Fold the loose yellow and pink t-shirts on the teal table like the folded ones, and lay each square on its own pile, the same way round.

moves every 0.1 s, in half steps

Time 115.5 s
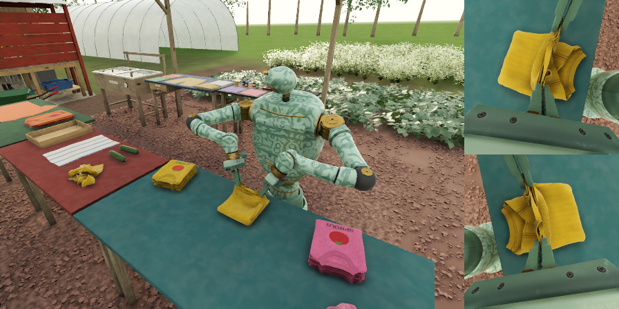C528 R505674494519587454439474425004e444619570 L531676475451587503552526582004e624633446

R516526519493502504500 L516528519495498505500
R516528519495500505500 L514528516494498507500
R514528518494502507500 L512528516492498506500
R514528518492502506500 L512528516493498504500
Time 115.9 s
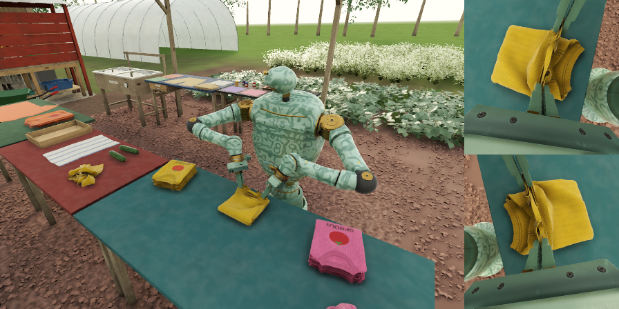C528 R508680498515585450439468428004e444624570 L534682479448585498549532581004e627638448

R514526516493502504500 L511526513493498504500
R511524513495502503500 L509524511495498505500
R508516510497500503500 L508518508
R504510507497500503500 L507512506498500501500
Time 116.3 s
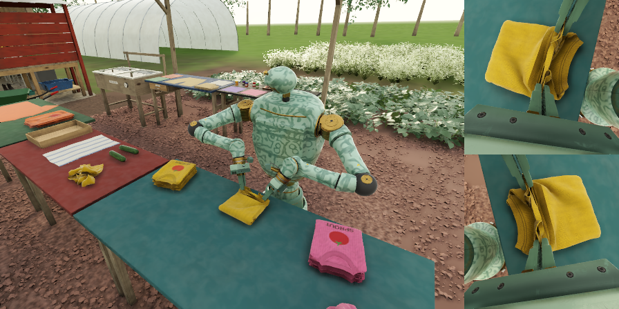C528 R510684500512584447439464429004e445630571 L535686481446584495548536580004e629642450

R503506505
hold
hold
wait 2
R499500504 L498500506
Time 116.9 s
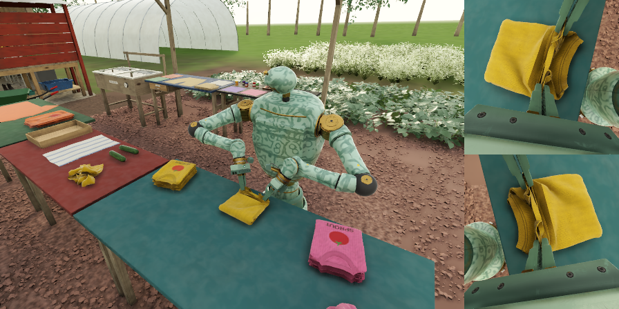C528 R511685501512584447439464429004e445631572 L536687481445584495548536580004e630643450

R498500508 L500500508
R502498509 L502500509
R504498507500500500510 L504498507500500500510
R505498505501500498506 L505498505500500500506
